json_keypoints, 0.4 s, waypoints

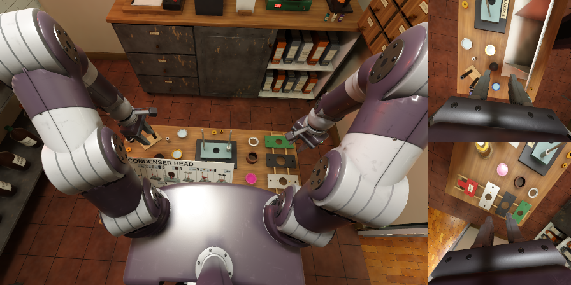R 323 -284 311, 0 0 -100, 80 61 0, 29. L 337 275 298, 0 -18 -98, -100 2 0, 40. Base. Head 3 63. Camera 5 3 929, 45 2 -89, 5 -100 0
{"right": {"points": [322.8, -284.8, 431.4, 303.2, -299.3, 311.4, 342.0, -269.7, 311.4]}, "left": {"points": [337.0, 296.9, 415.8, 306.5, 276.1, 297.7, 366.8, 274.8, 297.7]}, "base": [0.0, 0.0, 0.000], "head": [0.051, 1.099]}

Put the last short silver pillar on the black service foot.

{"right": {"points": [322.9, -284.2, 431.6, 303.1, -298.8, 311.6, 341.9, -269.1, 311.6]}, "left": {"points": [381.9, 323.2, 360.5, 373.9, 263.2, 252.6, 430.2, 284.9, 253.3]}, "base": [-0.1, 0.0, 0.000], "head": [0.050, 1.097]}
